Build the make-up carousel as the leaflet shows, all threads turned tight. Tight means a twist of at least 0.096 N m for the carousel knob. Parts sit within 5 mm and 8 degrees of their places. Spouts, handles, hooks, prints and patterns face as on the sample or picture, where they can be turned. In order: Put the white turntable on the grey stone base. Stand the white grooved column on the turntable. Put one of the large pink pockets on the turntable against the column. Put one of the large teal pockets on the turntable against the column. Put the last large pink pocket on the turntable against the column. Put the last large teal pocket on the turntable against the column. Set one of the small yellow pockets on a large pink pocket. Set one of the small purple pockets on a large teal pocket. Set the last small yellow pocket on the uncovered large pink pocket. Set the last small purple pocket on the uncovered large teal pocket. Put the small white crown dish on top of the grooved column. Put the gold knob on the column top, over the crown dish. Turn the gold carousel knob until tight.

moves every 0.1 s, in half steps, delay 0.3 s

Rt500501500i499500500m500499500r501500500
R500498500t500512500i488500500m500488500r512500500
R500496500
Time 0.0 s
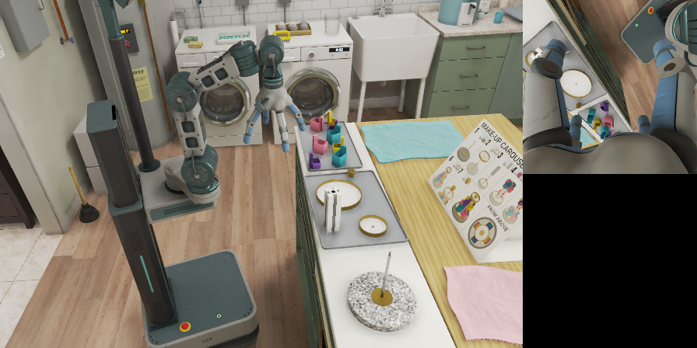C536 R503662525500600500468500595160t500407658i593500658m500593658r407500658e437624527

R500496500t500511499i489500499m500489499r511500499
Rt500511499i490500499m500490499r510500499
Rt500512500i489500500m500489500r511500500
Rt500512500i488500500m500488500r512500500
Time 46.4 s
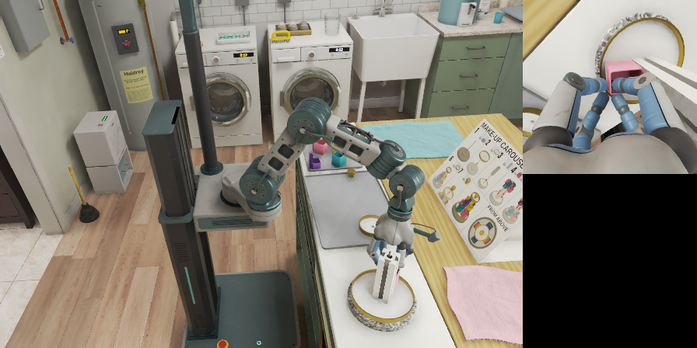C536 R577721441491599487402489485018t500481657i520500658m500518657r483500657e525628480

Ri499500500
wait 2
R500492500
R500484502
R502474506
R503468516
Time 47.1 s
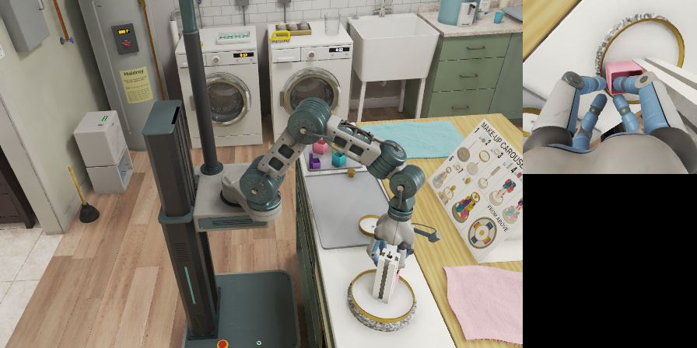C536 R577722441491599487402489485022t500479658i520500658m500520657r480500657e526628480

R509466541500496502500
R516468567502492502500
R520472591504486502500e490488533
R521476608504478500500e488488537
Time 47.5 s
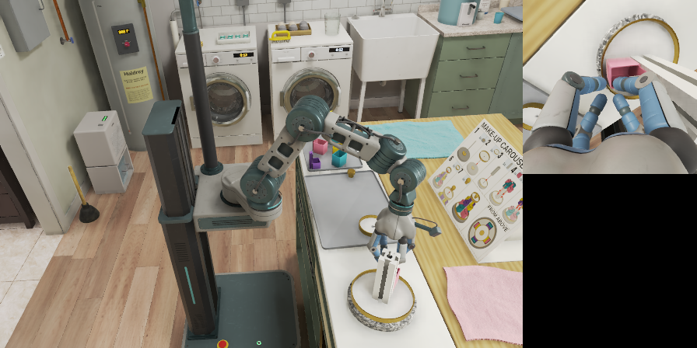C536 R577716443491599487402489485022t500479658i520500658m500520657r480500657e524626482

R519482613504470500500e487488541
R516488621506462502500
R512490619508456503500
R510492617508452501500
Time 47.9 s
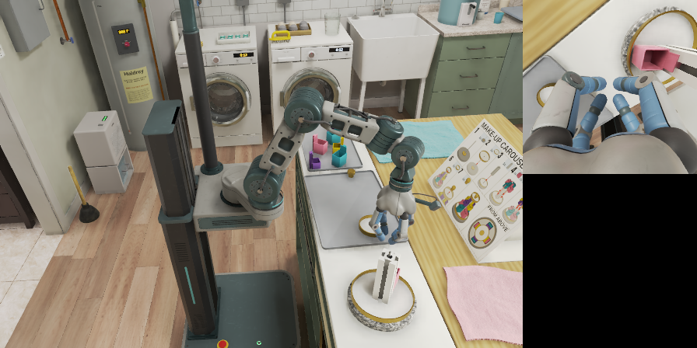C536 R581710461492599488404489474022t500479658i520500658m500520657r480500657e522624489

R508494617508446501500
R506496617510444501500
R503496612510442501500
R501496610508438499500
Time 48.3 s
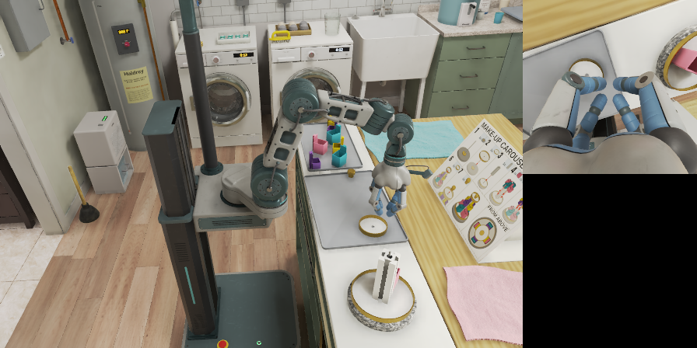C536 R584708487494599490417489445022t500479658i520500658m500520657r480500657e520621498

R499498610506436498500
R497500610506436498500
R495502610506436496500
R495502610506434496500
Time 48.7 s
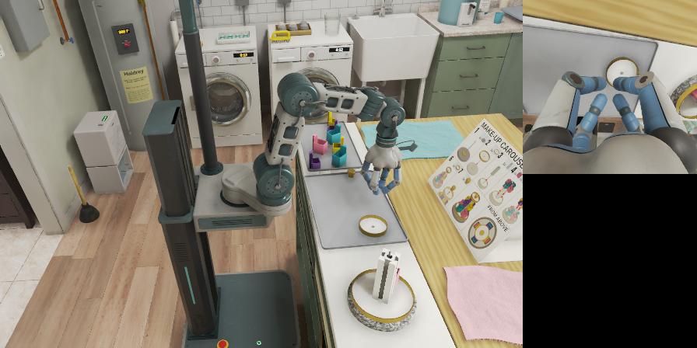C536 R585707512498600493449493414022t500479658i520500658m500520657r480500657e519620504

R491502610504434496500
R491502608504436494500
R487502607502436494500e510506529
R487504609502436494500
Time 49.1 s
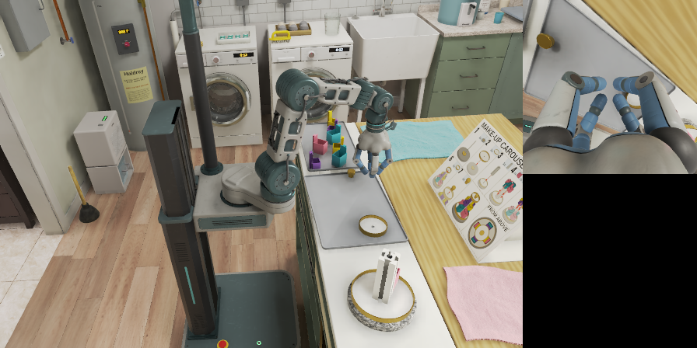C536 R585707536503600497496497400022t500479658i520500658m500520657r480500657e520620511

R485506609503438492500
R483506613501440492500
R479506613501442492500
R477506613499446492500
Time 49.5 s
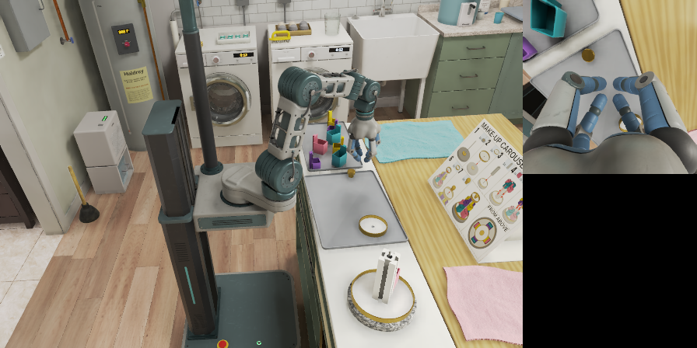C536 R582708559507600501543498410022t500479658i520500658m500520657r480500657e522621518

R475508615499450492500
R472510618498454494500
R468512616498460494500
R467514614500466494500
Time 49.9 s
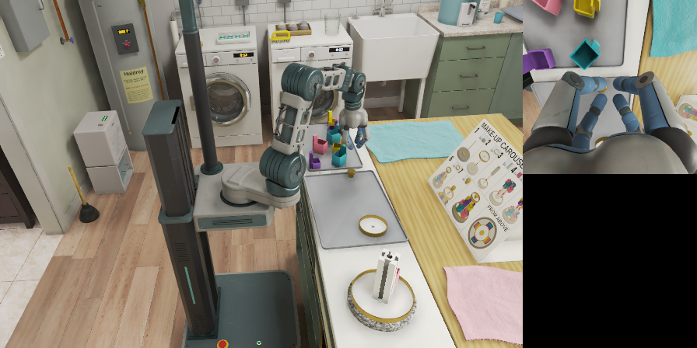C536 R578709584512599505577494437022t500479658i520500658m500520657r480500657e525622530

R465514608500474496500
R468516598500482496500
R473516576500490498500
R481516551500496498500
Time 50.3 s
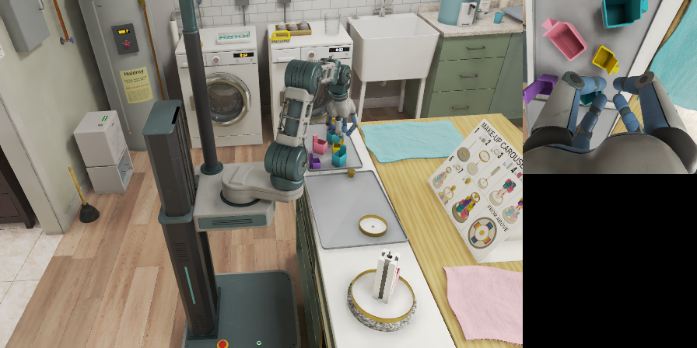C536 R571712609514599507592489463022t500479658i520500658m500520657r480500657e527625546

R488512527
R493510514
R498504506
hold
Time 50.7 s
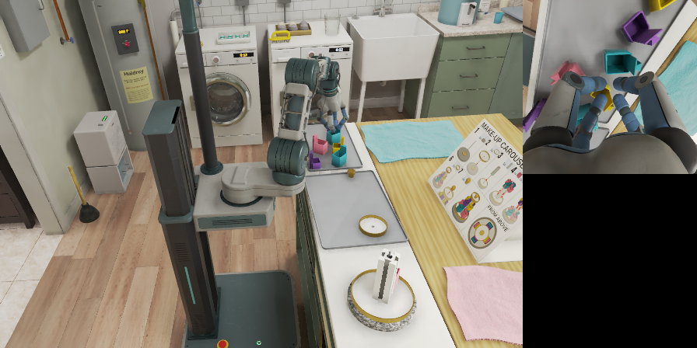C536 R566715626515599508595488472022t500479658i520500658m500520657r480500657e527628559

hold
hold
R500508498
R500520498
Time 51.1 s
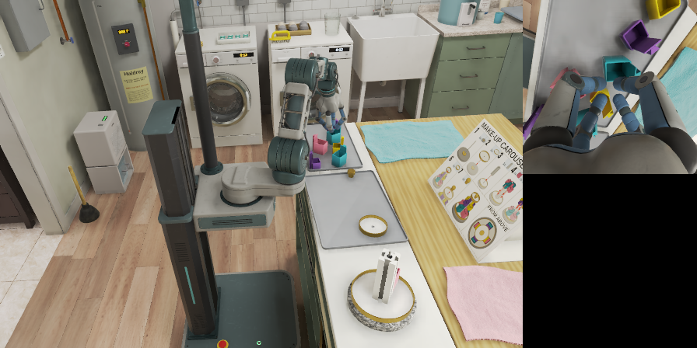C536 R565717628515598508595487472022t500479658i520500658m500520657r480500657e527629561

R500532500e504518502
R500540500e504518502
R498538498
R500532500t500505500i495500500m500495500r505500500
R500522500
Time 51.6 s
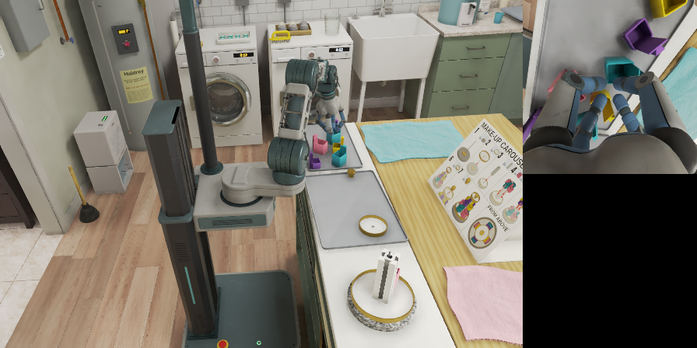C536 R565721628515598508595487472022t500479658i520500658m500520657r480500657e527631561

R500512500t500506500i495500500m500495500r505500500
R500506500t500506500i495500500m500495500r505500500
R500502500t500506500i495500500m500495500r505500500
Rt500501500i499500500m500499500r505500500
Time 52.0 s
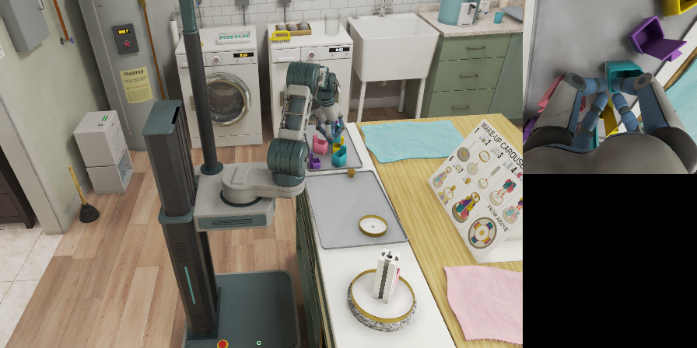C536 R565728628515598508595487472015t500483658i517500658m500517657r483500657e528633563

Rt500500499i500500499m500500499r505500500
Rr506500500
Rt500505498i494500498m500495498r504500498
Rt500509496i487500494m500488495r510500494
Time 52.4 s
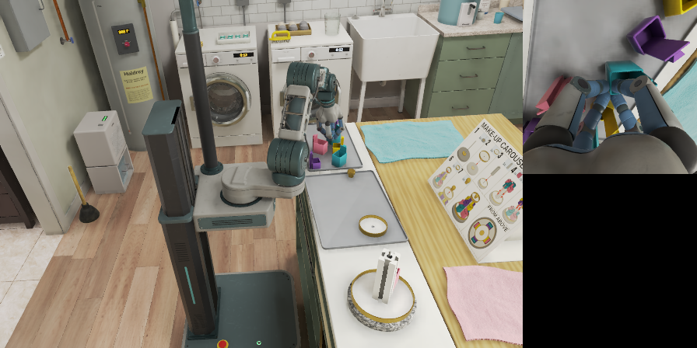C536 R565728628515598508595487472009t500487659i514500659m500514658r488500658e528633563

Rt500513494i481500490m500482491r516500489
R500498500t500514493i480500489m500481490r518500489
R500490500t500513493r517500489
R500480498m500483490
